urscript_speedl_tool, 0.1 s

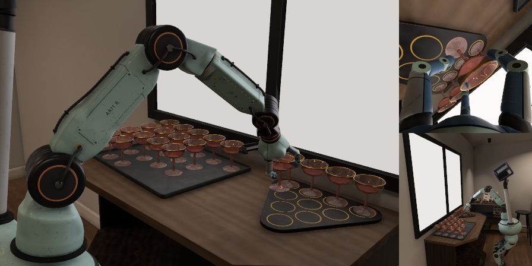R 258 455 1200, 29 82 49, 43 -57 70, 78, tips 0 -32 147, 47 26 148, -48 27 148. Base. Camera 581, 0 28 96, 100 -2 0

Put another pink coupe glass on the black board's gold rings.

speedl(in_tool([-0.027, 0.028, 0.044, -0.01, -0.01, 0.05]), a=5)
rq_move(141)
set_thumb([0.000, 0.000, 0.000])
set_index([0.000, 0.000, 0.000])
set_middle([0.000, 0.000, 0.000])
set_base([0.000, 0.000, 0.00])
